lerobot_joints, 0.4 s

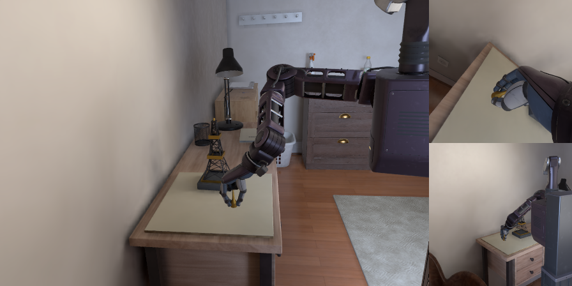R joints 97 5 -116 109 -132 72 -68, 471 107 77, 1 0 -100, 99 10 1, 10, tips 13 28 104, 21 49 105, 5 51 105, -8 34 50, -18 34 45. Torso joints 619. Base. Camera 176 865 529, 39 -86 -32, -92 -40 -5
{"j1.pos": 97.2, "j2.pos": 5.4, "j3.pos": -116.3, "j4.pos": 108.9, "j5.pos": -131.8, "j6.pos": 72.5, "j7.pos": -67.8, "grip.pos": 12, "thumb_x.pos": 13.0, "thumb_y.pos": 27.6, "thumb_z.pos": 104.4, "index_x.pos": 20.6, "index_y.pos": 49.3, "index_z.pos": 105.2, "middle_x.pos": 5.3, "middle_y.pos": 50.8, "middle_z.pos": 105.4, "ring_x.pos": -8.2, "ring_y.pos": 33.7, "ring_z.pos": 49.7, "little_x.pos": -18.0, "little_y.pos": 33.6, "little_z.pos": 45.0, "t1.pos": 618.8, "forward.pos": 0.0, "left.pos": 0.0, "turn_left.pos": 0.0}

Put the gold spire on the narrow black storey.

{"j1.pos": 106.4, "j2.pos": 18.0, "j3.pos": -114.1, "j4.pos": 112.1, "j5.pos": -124.0, "j6.pos": 67.7, "j7.pos": -79.9, "grip.pos": 0, "thumb_x.pos": 13.9, "thumb_y.pos": 42.3, "thumb_z.pos": 99.2, "index_x.pos": 18.6, "index_y.pos": 41.9, "index_z.pos": 102.5, "middle_x.pos": 4.9, "middle_y.pos": 42.7, "middle_z.pos": 102.1, "ring_x.pos": -8.2, "ring_y.pos": 34.7, "ring_z.pos": 47.7, "little_x.pos": -18.0, "little_y.pos": 34.6, "little_z.pos": 43.0, "t1.pos": 618.6, "forward.pos": 0.0, "left.pos": 0.1, "turn_left.pos": 0.0}
